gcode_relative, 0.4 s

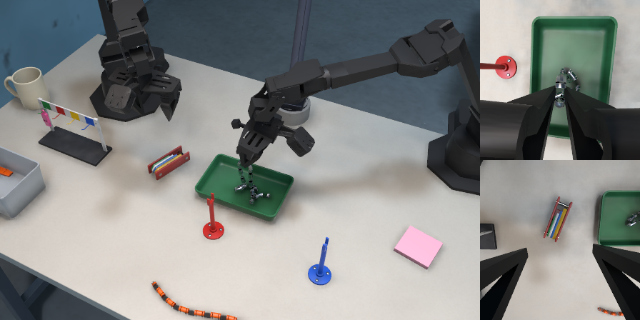R 305 -248 989, -7 4 -100, 7 100 4, 66. L 313 -33 907, 11 -25 -96, -98 12 -14, 8. Camera 1039 189 1694, -66 -22 -72, -30 95 -1

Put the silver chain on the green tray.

T2 G91 G1 X-3.6 Y-40.5 Z-60.2 A0.8 B0.7 C-0.4 S0.0
